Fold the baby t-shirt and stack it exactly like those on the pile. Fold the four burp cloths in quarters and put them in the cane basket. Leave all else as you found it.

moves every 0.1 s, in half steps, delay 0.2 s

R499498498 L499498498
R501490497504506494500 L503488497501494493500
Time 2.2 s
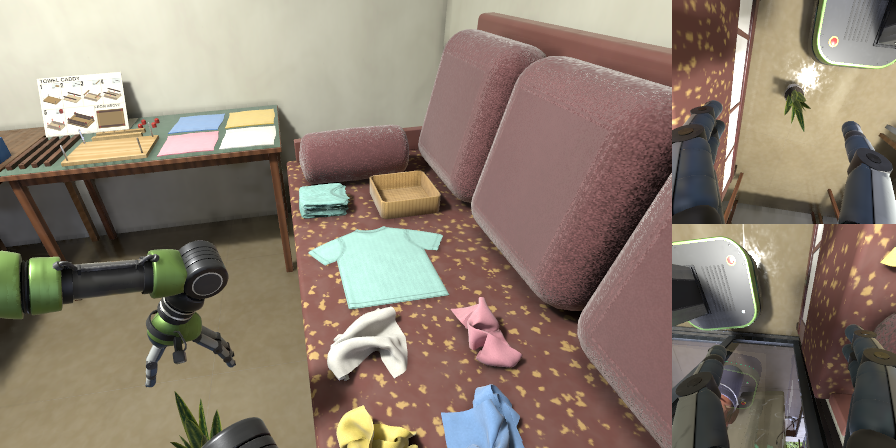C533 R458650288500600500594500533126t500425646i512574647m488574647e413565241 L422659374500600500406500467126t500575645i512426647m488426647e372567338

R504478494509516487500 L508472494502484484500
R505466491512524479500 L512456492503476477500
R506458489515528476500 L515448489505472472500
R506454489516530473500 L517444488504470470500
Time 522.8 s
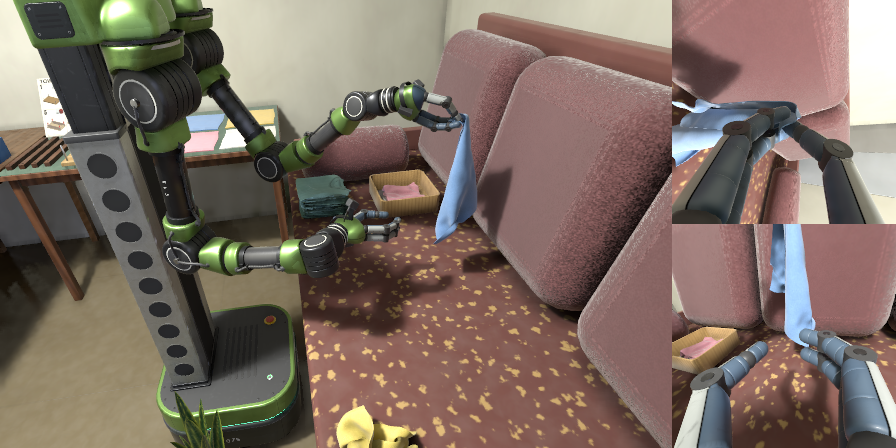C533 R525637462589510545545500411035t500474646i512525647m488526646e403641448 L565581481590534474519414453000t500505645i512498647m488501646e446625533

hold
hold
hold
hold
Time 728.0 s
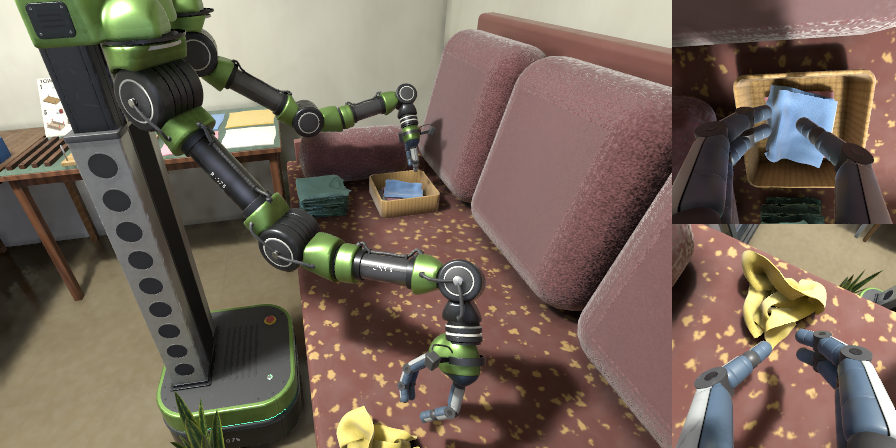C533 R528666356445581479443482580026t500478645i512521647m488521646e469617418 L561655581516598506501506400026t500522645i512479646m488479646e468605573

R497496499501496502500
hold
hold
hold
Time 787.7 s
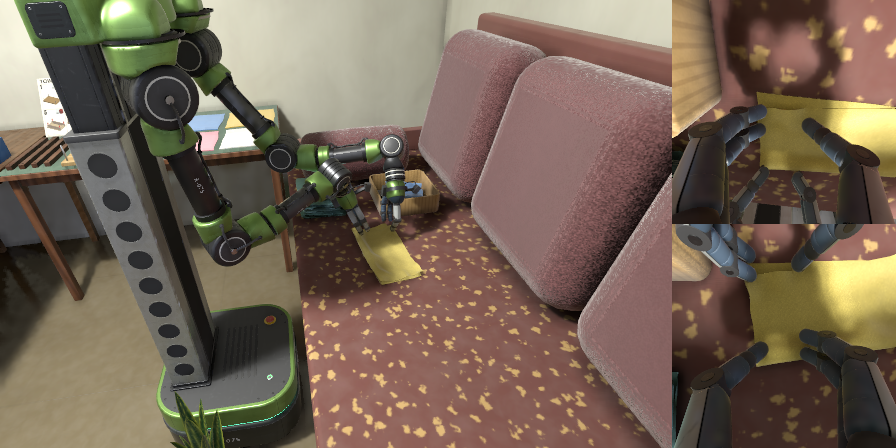C533 R510677519539592497520488403034t500474646i512525646m488525647e423641453 L534678523489599501523503403039t500529646i512473647m488473646e450624549

hold
R499516498 L496516502
R499534498 L496530502
R499538498 L496536502
R499532498 L498530501
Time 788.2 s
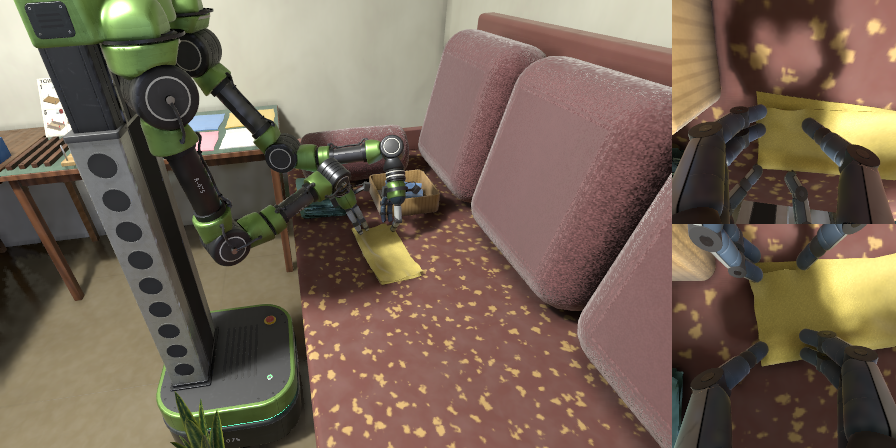C533 R510677519539592498520489403034t500474646i512525646m488525647e423641453 L534678523489599501523504403039t500529646i512473647m488473646e450624549

hold
R497508499
hold
hold
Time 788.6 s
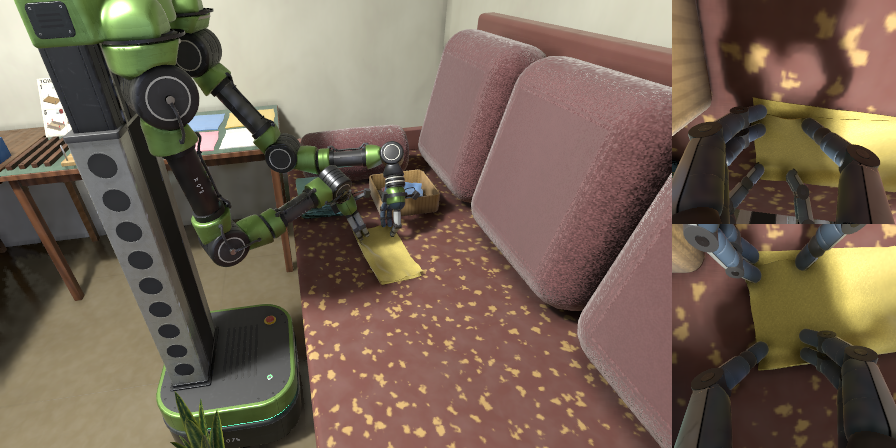C533 R510683519540592498520489403034t500474646i512525646m488525647e422641453 L534683523489599501523503403038t500528645i512473647m488473646e450624549

Rt500505500i500495500m500494500 Lt500495500i500506500m500505500
hold
Rt500505500m500494500 Lm500505500
Rt500505500i500495500m500494500 Lt500495500i500505500m500505500
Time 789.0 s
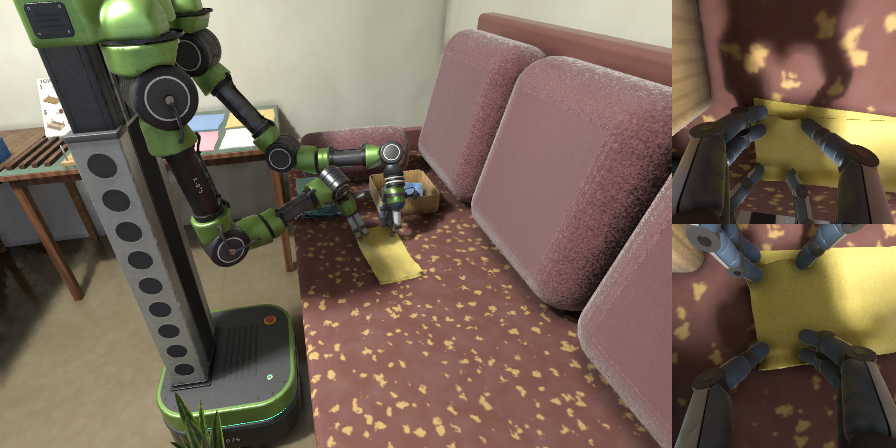C533 R510683519540592498520489403029t500477645i512523646m488522647e422641453 L534683523489599501523503403034t500526645i512475647m488475646e450624549

Rt500504500i500495500m500494499 Li500505500m500505500
Rt500504500i500495500m500494499 Lt500496500i500505500m500505500
Rt500505500i500495500m500494500 Lt500496500i500505500m500505500
Ri500495500m500495500 Lt500496500i500505500m500505500
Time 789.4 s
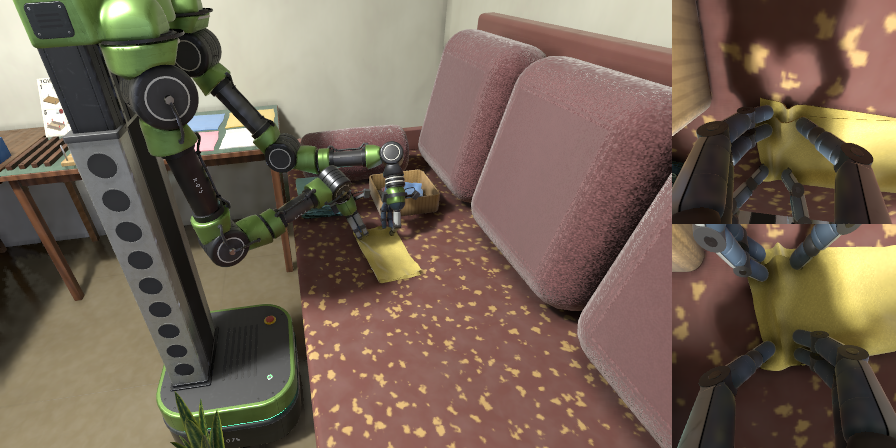C533 R510683519540592498520489403017t500483645i512516646m488517647e422641453 L534683523489599501523503403022t500521645i512481646m488481646e450625549

Rt500505500i500495500m500495500 Lt500496500i500505500m500505500
Rt500505500i500495500m500494500 Lt500496500i500504500m500505500
Rt500505500i500495500m500494500 Lt500496500i500504500m500505500
Rt500505500i500495500m500494500 Lt500496500i500504500m500505500
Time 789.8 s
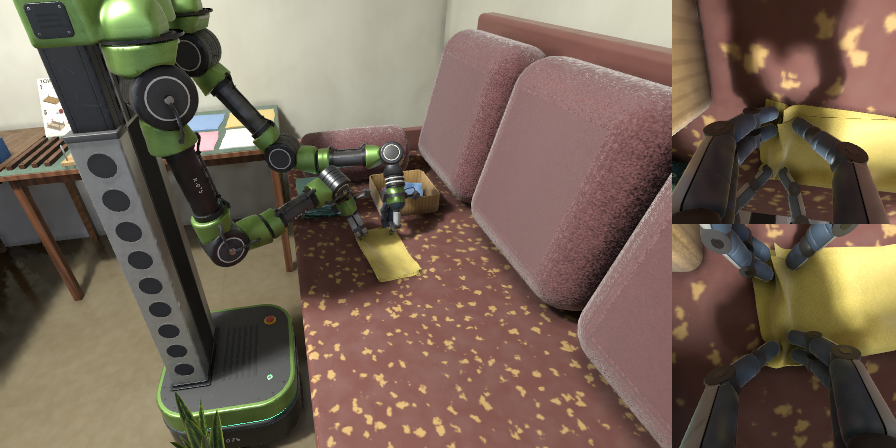C533 R510683519540592498520489403007t500488645i512511647m488513647e422641453 L534683523489599501523503403012t500516645i512487646m488487647e450625549

Rt500505500i500495500m500499499 L496504502t500496500i500504500m500505500
Rt500505500i500495500 Lt500496500i500504500m500505500
Rt500506500i500494500 Lt500496500i500504500m500505500
Rt500507499i500493499 Lt500495500i500504500m500506499
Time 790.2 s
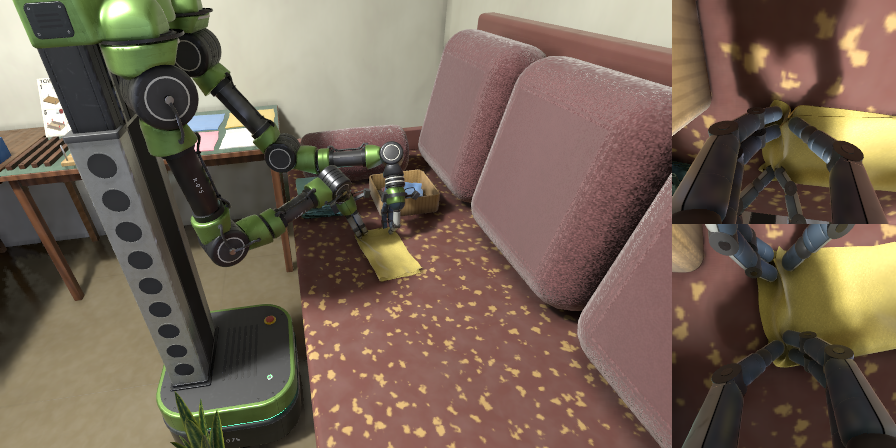C533 R510683519540592498520489403000t500492646i512507647m488512647e422641453 L534683523489599501523503403005t500513645i512490646m488491647e450625549

Rt500511494i500490495m500491497 Lt500499500i500504500m500506499
Rt500520488i500482490m500483493 Li500505500m500507499
Rt500527482i500476486m500478490 Lt500500499i500505500
Ri500476487 L497506499i500505500m500502499
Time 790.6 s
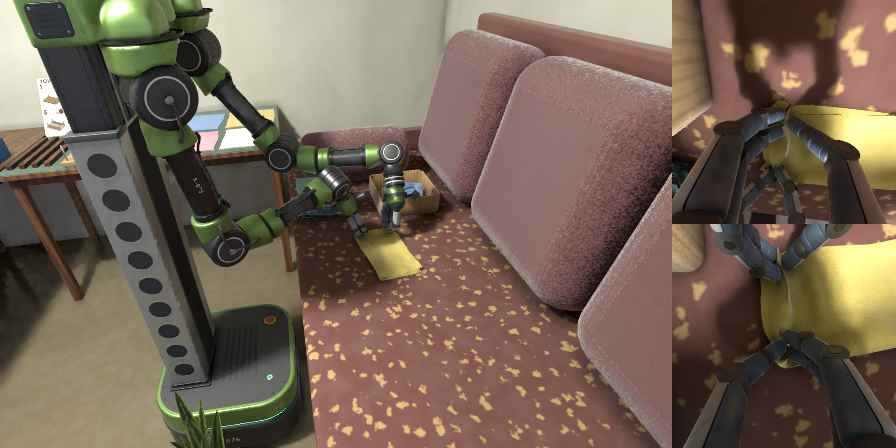C533 R510683519540592498520489403000t500496645i512506648m488510646e422641453 L534683523489599501523503403001t500513646i512493647m488495648e450625549

Rt500525484 Li500503500m500503499
R497504499t500524485 Lt500488496i500507497m500510496
Lt500479490i500513492m500517491
Lt500473485i500518489m500522487
Lm500522488
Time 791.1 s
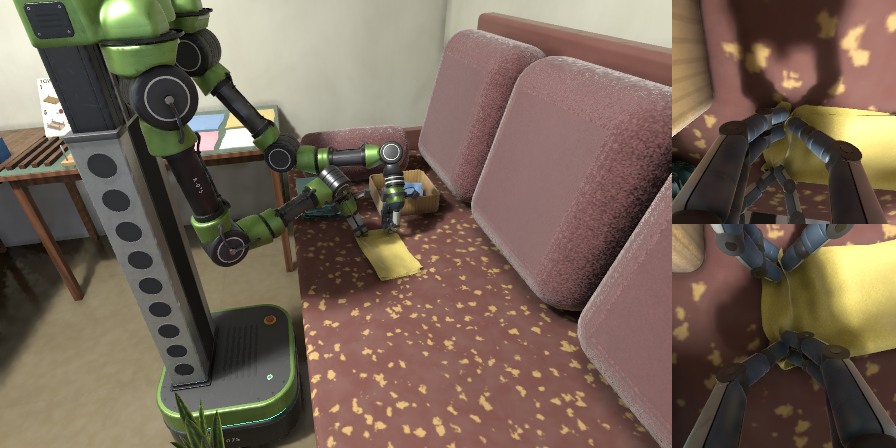C533 R510683519540592498520489403000t500497645i512505647m488508645e422641453 L534683523489599501523503403000t500511645i512498646m488497647e450625549

hold
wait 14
R498490496 L499490498
R499476494 L499474494
R500462491 L500462491
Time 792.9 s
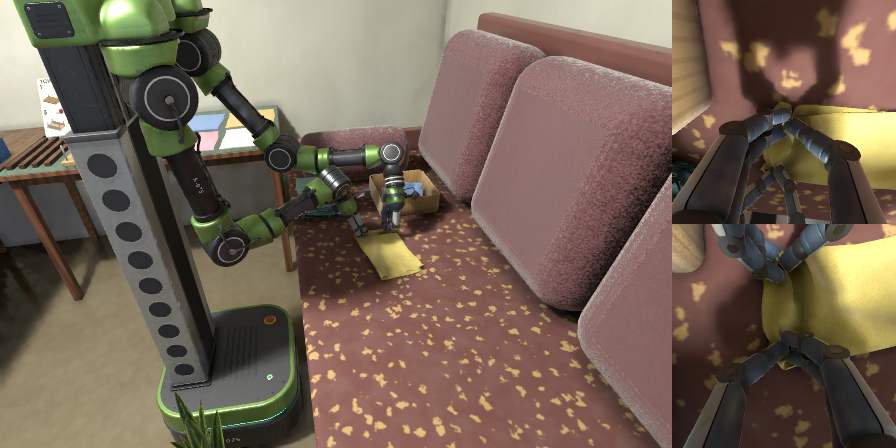C533 R510683519540592498520489403000t500497645i512505647m488508645e422641453 L533683523488599501523503403000t500510644i512498645m488498646e450625549

R500454491 L500454491
R499452492 L499452492
R499456494 L499454492
R499468494 L498468495
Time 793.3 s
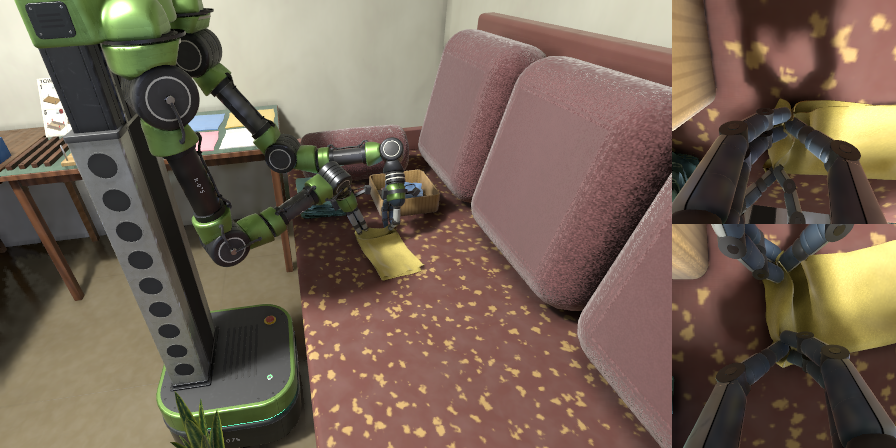C533 R510677518539592498520489403000t500497645i512504647m488508645e422641453 L534678522489599501523503403000t500510644i512499645m488498646e450625548

hold
hold
R498496501 L500496500
hold
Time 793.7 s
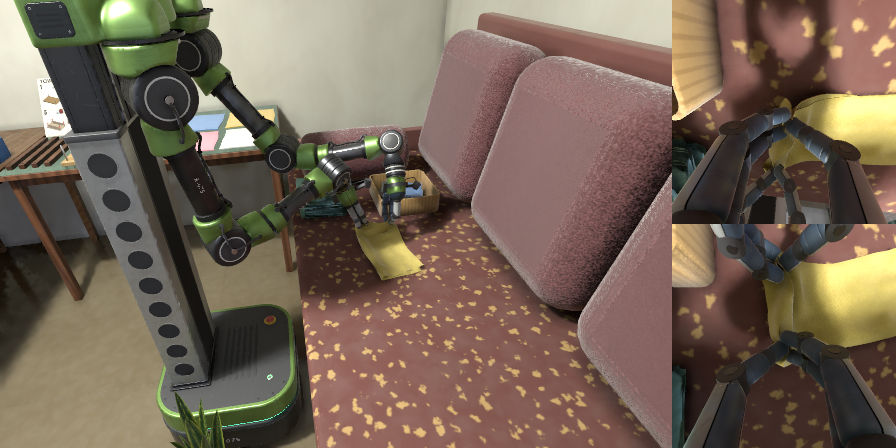C533 R510673517539592498520489403000t500497645i512504647m488508645e423641453 L534673521489599501523503403000t500510644i512499645m488498646e450624548

hold
hold
hold
hold
hold
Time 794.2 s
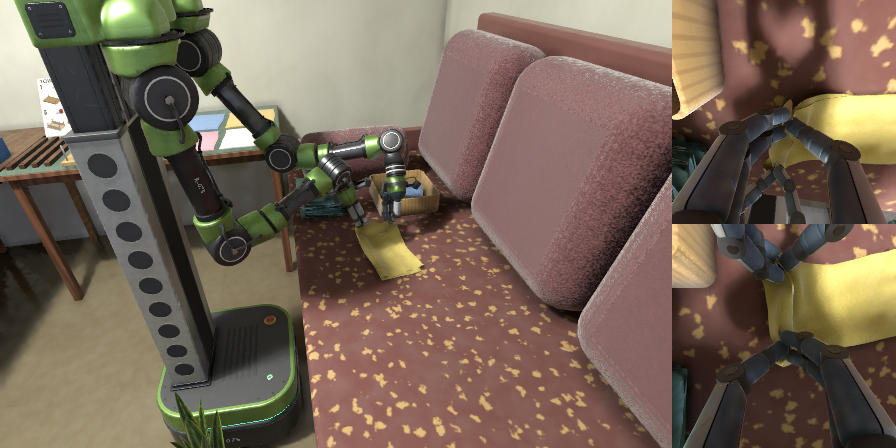C533 R510672517539592498520489403000t500497645i512504647m488508645e423641453 L534673521489599501523504403000t500510644i512499645m488498646e450624548

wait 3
R500474485509500496500 L498474486499504492500
R500450471518500492500 L498450472498510486500
R502430460524502489500 L498428461497512479500
R502424455526502488500 L498422457498514477500
R504422454527500486500 L497420455497514475500
R503424453525500487500 L500420456496514476500
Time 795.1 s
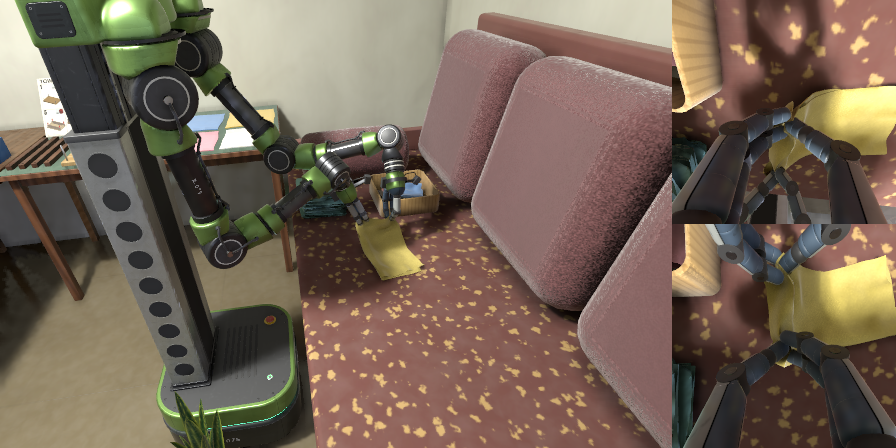C533 R511666514542591504520496402000t500497645i512504647m488508645e420641451 L534667518495600500520501402000t500510644i512499645m488498646e449625547

R504424450522500486500 L500422452497512479500
R500424447516502486500 L500422447496508482500
R501422445511502486500 L500422441497506484500
R500422443509504487500 L500422441498504486500
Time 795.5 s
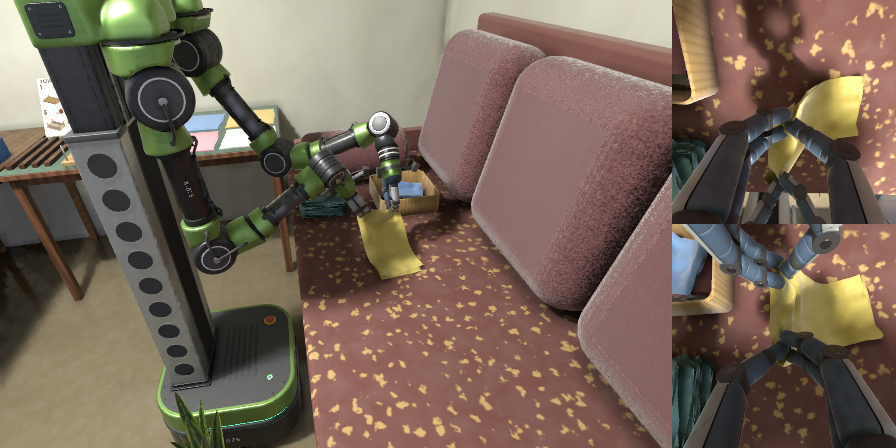C533 R512652505550585518520509402000t500497645i512504647m488508645e415642447 L534652510510600498511497401000t500510644i512499645m488498646e447626544

R500422443509504487500 L501422440498504486500i500516491
R501422445509502487500 L501422445498504486500
R504422461512500488500 L505422458498502486500
R510420478513498490500 L512422477498502486500
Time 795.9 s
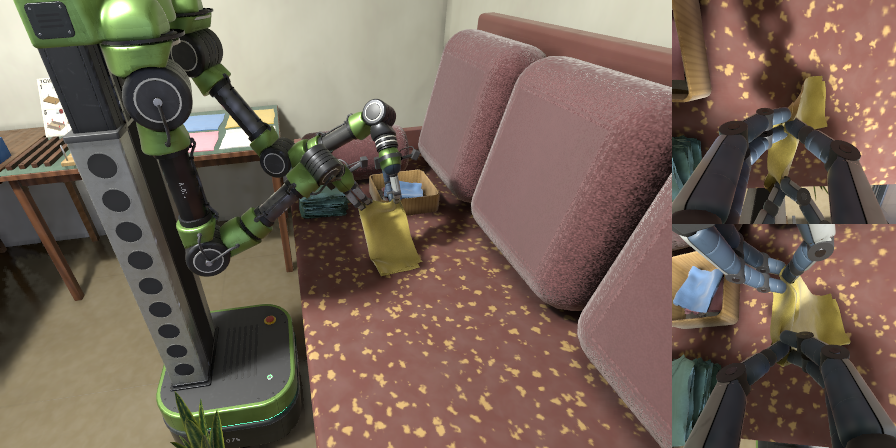C533 R512640496556580522519514403000t500497644i512504647m488508645e413642446 L535640500518598497509495400000t500510644i512499645m488498646e449624540

R514418492514498492500 L516422491498500486500
R517416499514498492500 L518422501498500486500
R517416499516496491500 L519422503499500487500m500520489
R517420499514496492500 L517428503499500487500t500477487
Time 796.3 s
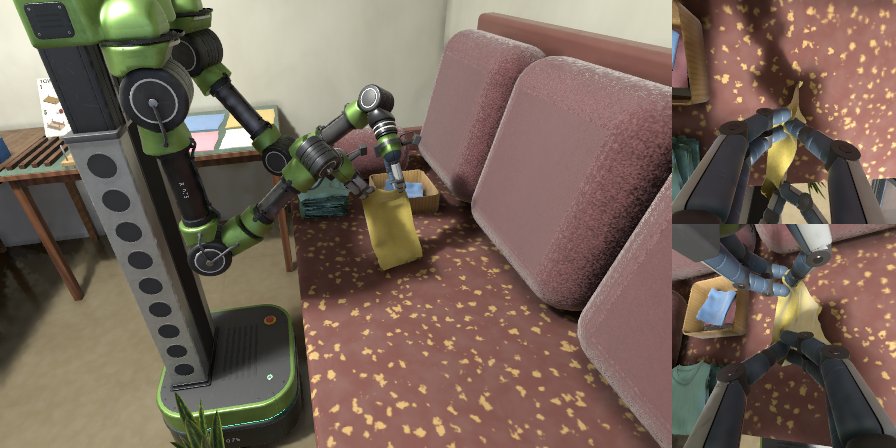C533 R514627492560575528520520404000t500497644i512505647m488508645e418641447 L537627496525597495507493400000t500510644i512499645m488498646e452621537

R513442499510498493500i500482490 L512446501
R506468499
hold
R498494501
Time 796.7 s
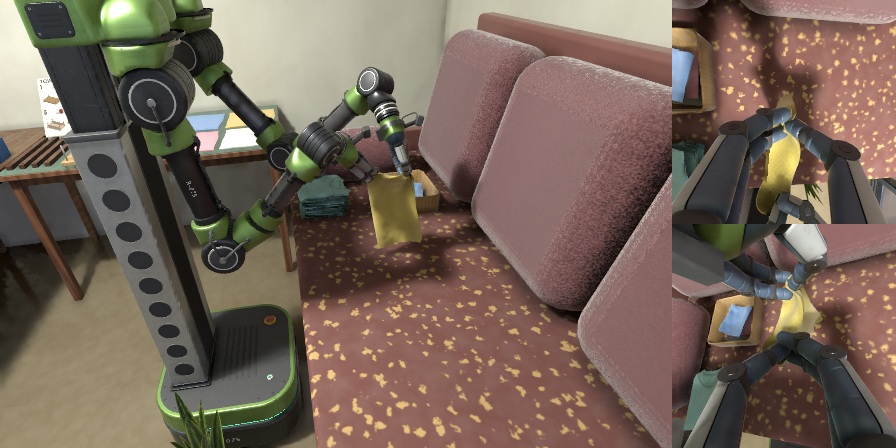C533 R517615492563570534523526406000t500498644i512501646m488508645e425641447 L540617496531595495507492401000t500510644i512499645m488498646e456618536

hold
L498498501
hold
hold
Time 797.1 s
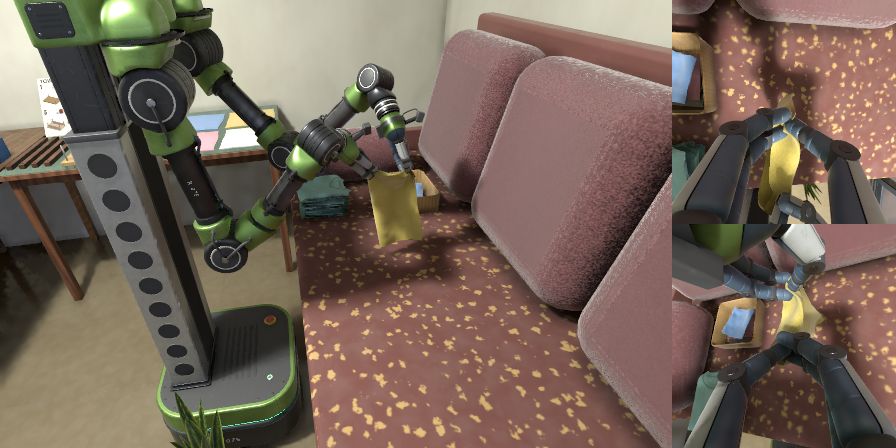C533 R517614492563570535523526406000t500499644i512501646m488508646e425641447 L540616496532595495507492401000t500510644i512499645m488498646e456618536

hold
hold
hold
hold
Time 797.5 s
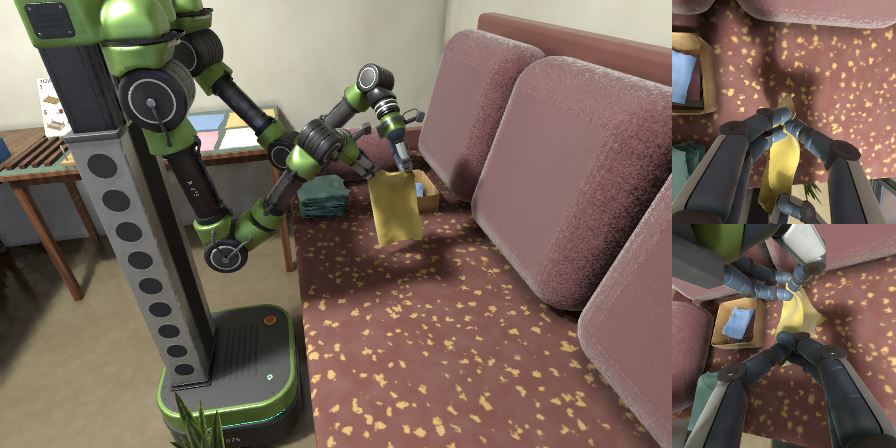C533 R517614492563569535523526406000t500499644i512501646m488508646e425641447 L540616496531595495507492401000t500510644i512499645m488498646e456618536

hold
hold
hold
hold
hold
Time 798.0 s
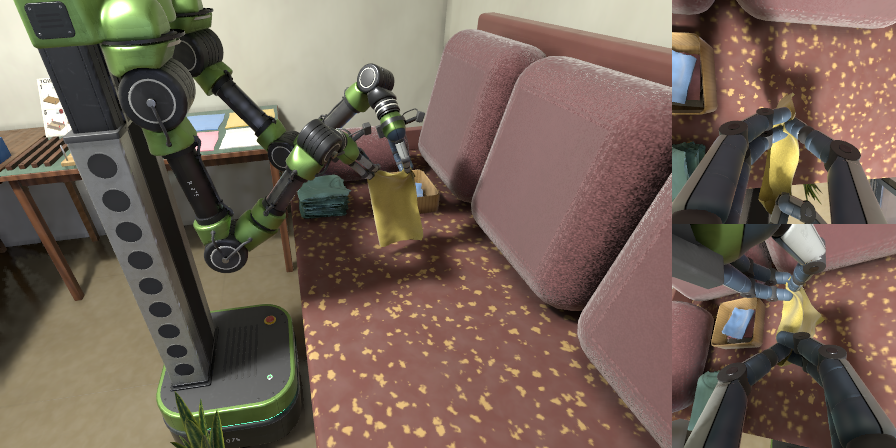C533 R517614492563569535523526406000t500499644i512501646m488508646e425641447 L540616496531595495507492401000t500510644i512499645m488498646e456618536

hold
hold
hold
hold
hold
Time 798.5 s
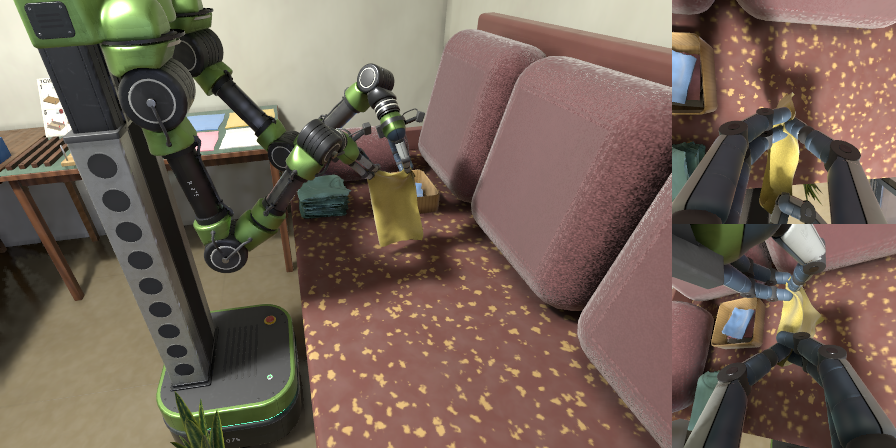C533 R517614492563569535523526406000t500499644i512501646m488508646e425641447 L540616496531595495507492401000t500510644i512499645m488498646e456618536

hold
hold
hold
hold
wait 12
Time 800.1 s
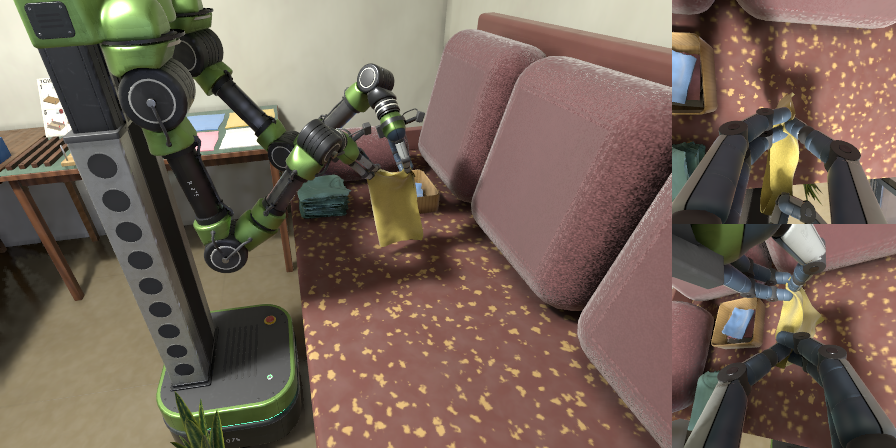C533 R517614492563569535523526406000t500499643i512501646m488508646e425641447 L540616496531595495507492401000t500510644i512499645m488498646e456618536

hold
hold
hold
hold
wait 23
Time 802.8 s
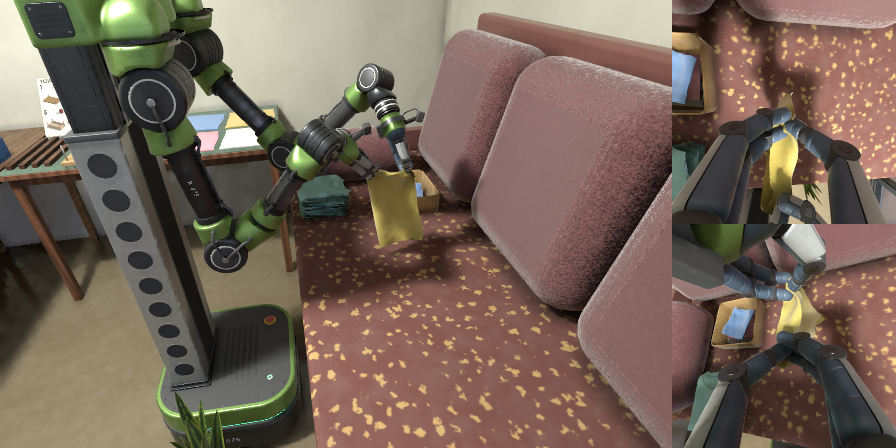C533 R517614492563569535523526406000t500500643i512501646m488509646e425641447 L540616496531595495507492401000t500510644i512499645m488498646e456618536

hold
R505486526502498499500 L504486524499500498500
R512472550504498498500 L512476550498500496500
R517462571505498498500 L517466571498500495500
R519458577505498498500 L518464579498500495500
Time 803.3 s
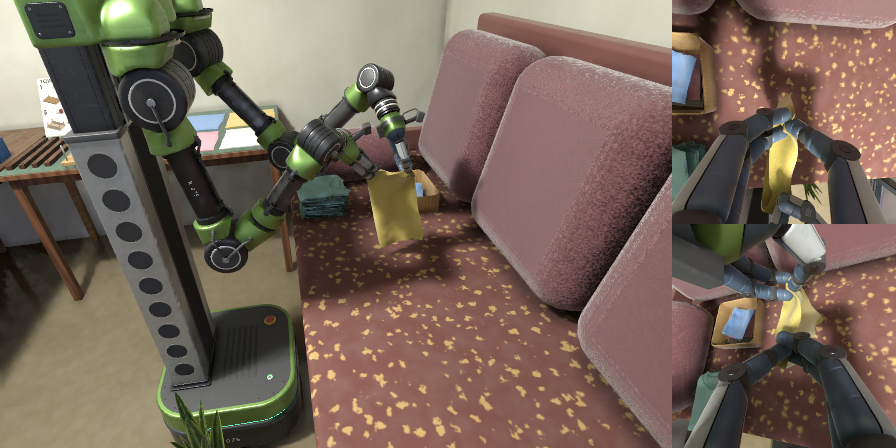C533 R518614493563569535523526406000t500500643i512501646m488509646e426641448 L540616496532595495507492401000t500510644i512499645m488498646e456618537

R518456579507498497500 L518462579498500495500
R518456578507498497500 L518462578498500495500
R518456578507498497500 L518462578498500495500
R520456579507498497500 L518464579498500495500
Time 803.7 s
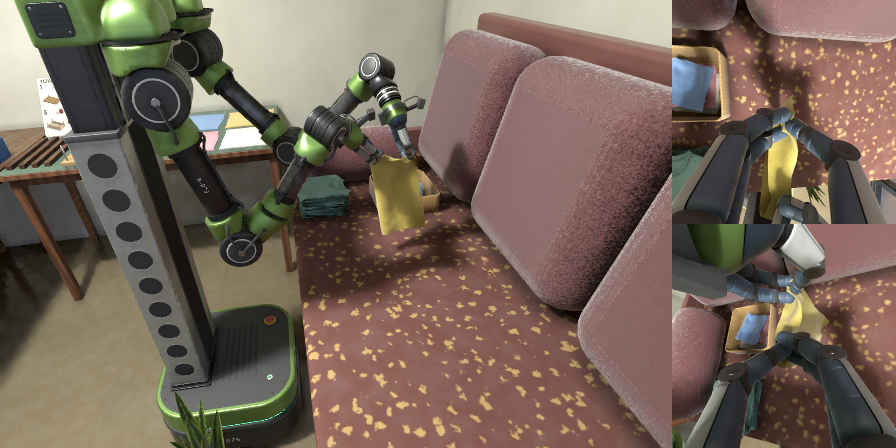C533 R522607506563567538525529408000t500500643i512501646m488509646e436638453 L544610510534594493506490401000t500510644i512499645m488498646e460616544

R523464584508498499500 L521470585500500496500
R524472588508496499500 L525476590
R526480591508496499500 L526482591504500498500
R527482593508496499500 L527486593
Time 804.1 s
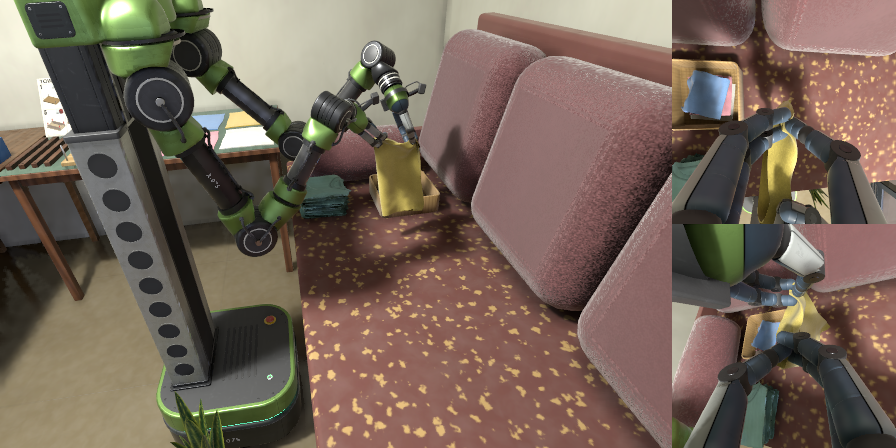C533 R526601519564565541526532409000t500500643i512501646m488509646e443635459 L547604523537593492506489401000t500510644i512499645m488498646e463613550

R529482592510498498500 L527486593504498498500
R529482592510498498500 L530486594
R527482593510496498500 L530486594504498498500
R527484593510496498500 L528486595504500498500
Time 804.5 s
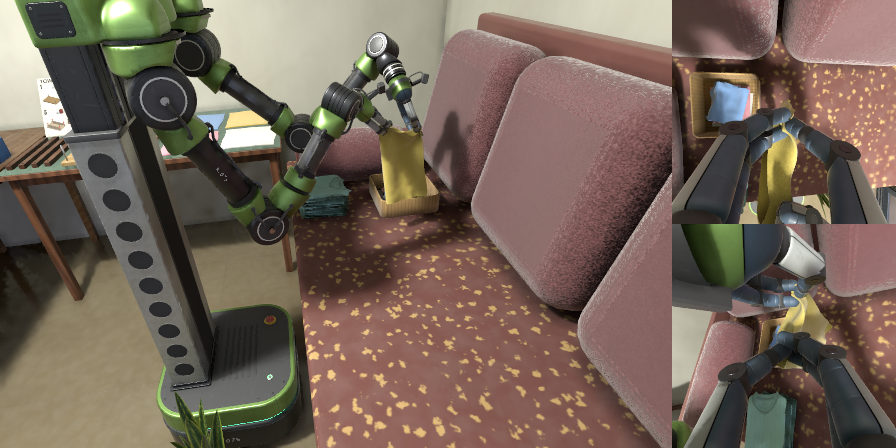C533 R530598532563563545527536411000t500500643i512501646m488509646e447633464 L552603536537592493506491401000t500510644i512499645m488498646e466611556

R519492595509496500500 L519494595506500499500
R511502596509496500500 L511500596510498498500
R504508597509496500500 L504508597513498499500
R502510596511496500500 L502510596513496499500
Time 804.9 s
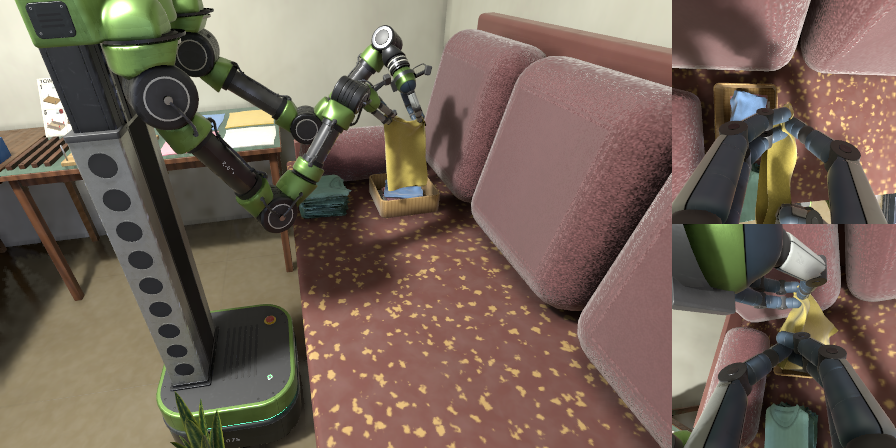C533 R535596548563561549529540413000t500500643i512501646m488509646e452629471 L557601551538592495506492400000t500510644i512499645m488498646e469607564

R502510596511496500500 L502510596513496501500
R500512597511496500500 L502512596513498501500
R496518594511496500500 L496518594513498501500
R491526592509496500500 L493524591513498501500
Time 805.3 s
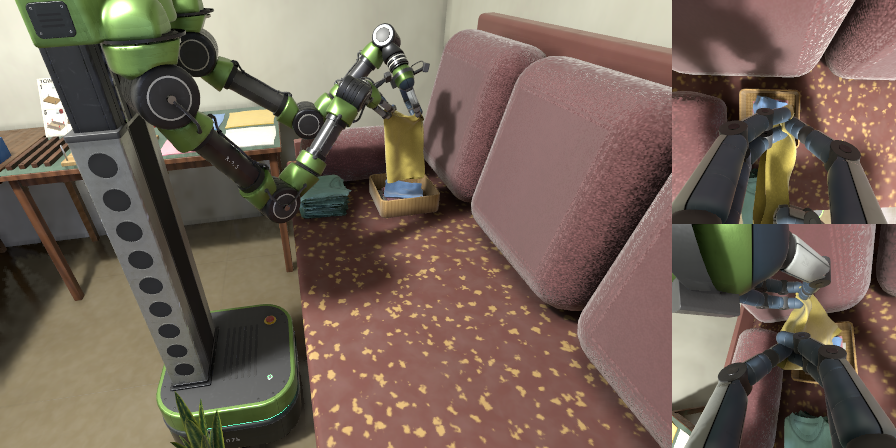C533 R536598566561558554531545416000t500500643i512501646m488509646e453625479 L558603570538592503508500400000t500510644i512499645m488498646e469605572

R488530589509496500500 L488528589512496501500
R486530585509496500500 L488530585512498501500
R487524568 L489522569509498500500
R489516549506498499500 L492514550
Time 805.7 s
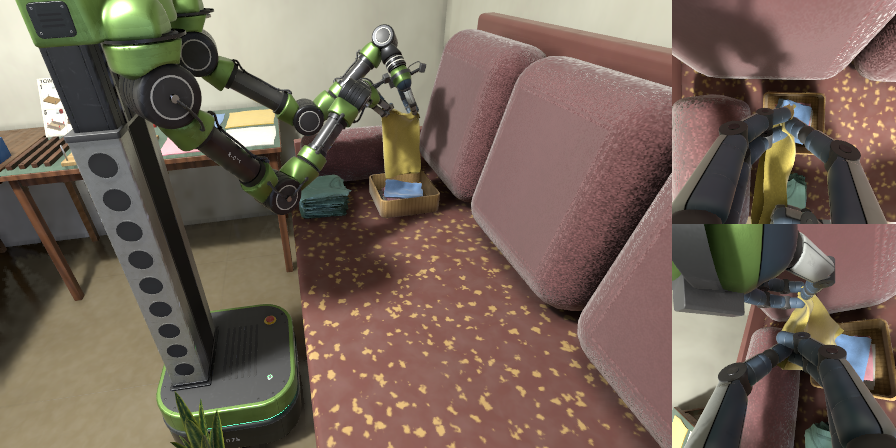C533 R535602582560556558532549419000t500500643i512501646m488509646e453623485 L557607585538592509509506401000t500510644i512499645m488498646e467605577

R493508532 L493508534504498498500
R493506527 L493506527504500498500
R492504526 L494504525504500498500
R494504525503500501500 L494504525504500498500
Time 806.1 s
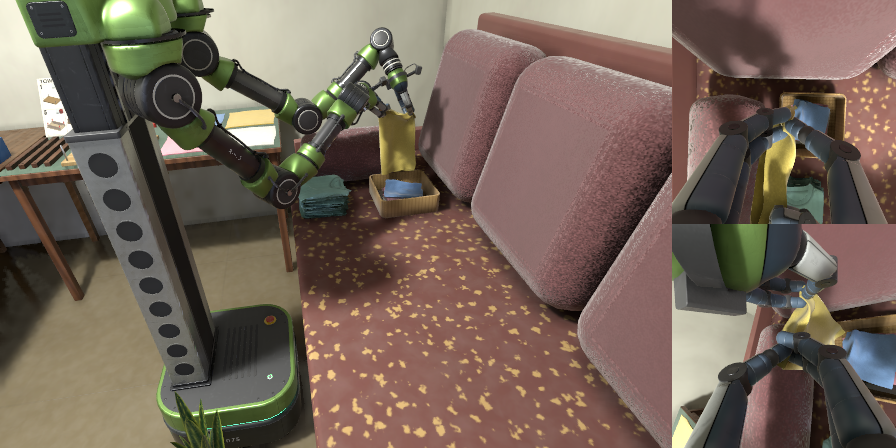C533 R534605590559554560533551421000t500500643i512501646m488509646e452621487 L556610594537592513510510401000t500510644i512499645m488498646e466606580

R494502516 L495502518
hold
hold
hold
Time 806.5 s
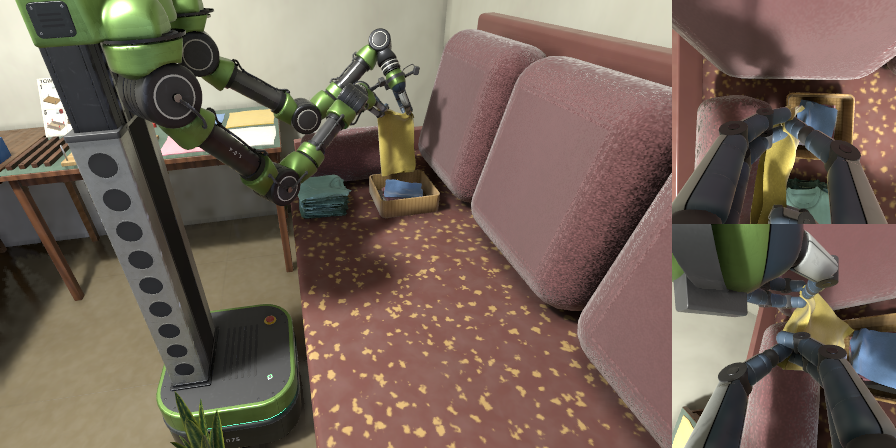C533 R533606594559554560533552421000t500500643i512501646m488509646e452621489 L555611598538591514510511401000t500510644i512499645m488498646e465606581

hold
hold
hold
L500496496
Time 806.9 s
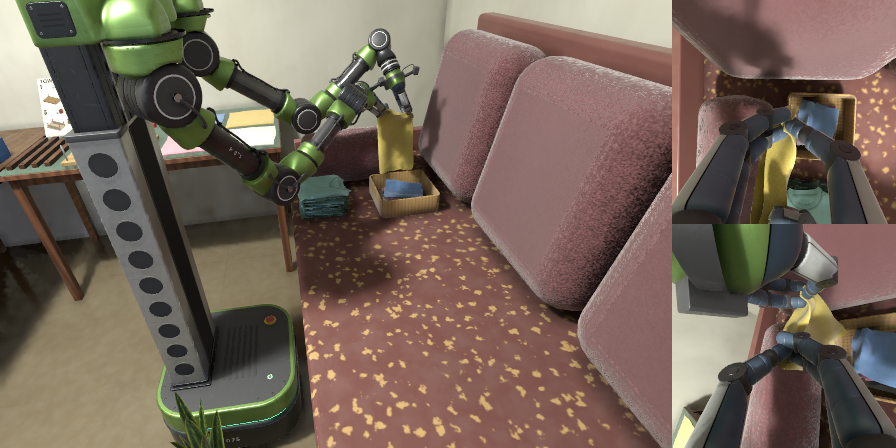C533 R533606594559553561533553422000t500500643i512501646m488509646e452621489 L555610598538591514510511401000t500510644i512499645m488498646e465606581

hold
R496496495
L498498496
hold
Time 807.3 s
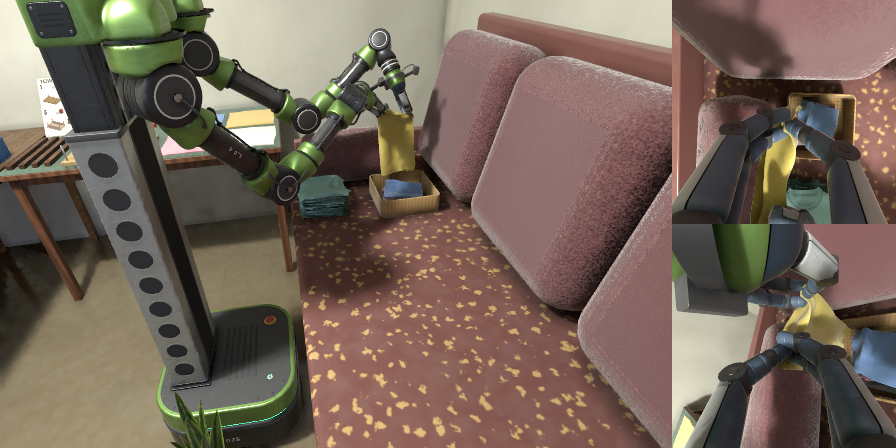C533 R533606594559553561533552422000t500500643i512501646m488509646e452621489 L555610598538591514510511401000t500510644i512499645m488498646e465606581

hold
hold
hold
hold
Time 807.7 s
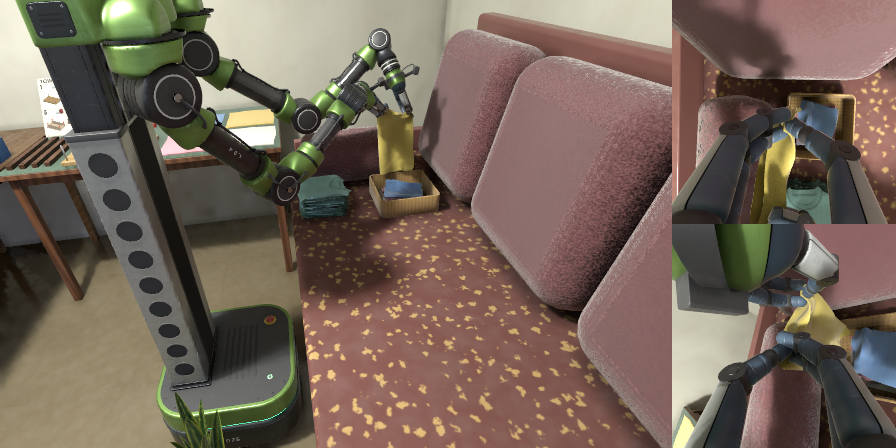C533 R533606594559553561533552422000t500500643i512501646m488509646e452621489 L555610598538591514510511401000t500510644i512499645m488498646e465606581

hold
hold
hold
hold
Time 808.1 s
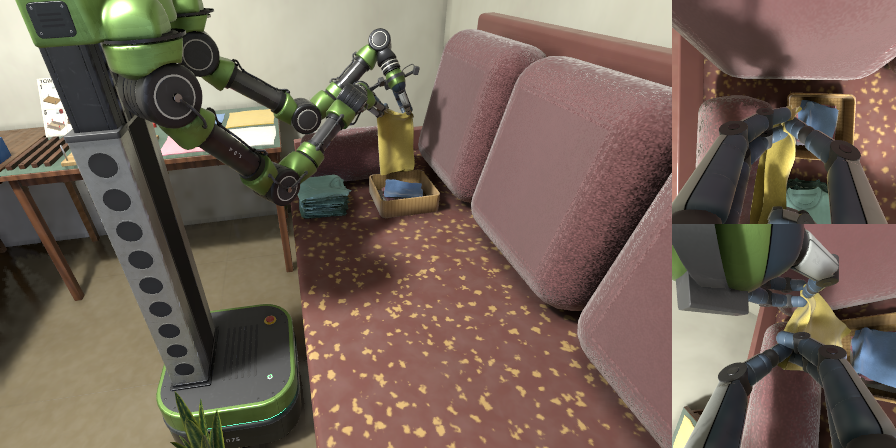C533 R533606594559553561533552422000t500500643i512501646m488509646e452621489 L555610598538591514510511401000t500510644i512499645m488498646e465606581

hold
hold
hold
hold
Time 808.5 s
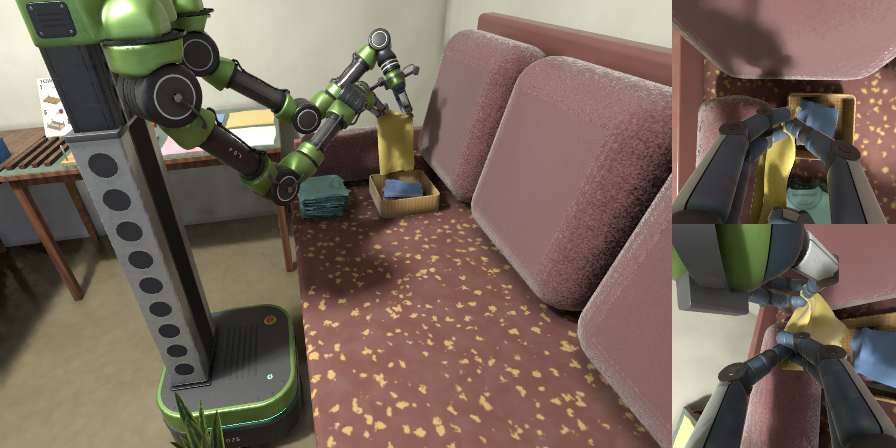C533 R533606594559553561533552422000t500500643i512501646m488509646e452621489 L555610598538591514510511401000t500510644i512499645m488498646e465606581

R498508496 L498508496
R498520496 L498520496
R498528495 L500528496
R499530494 L499530494
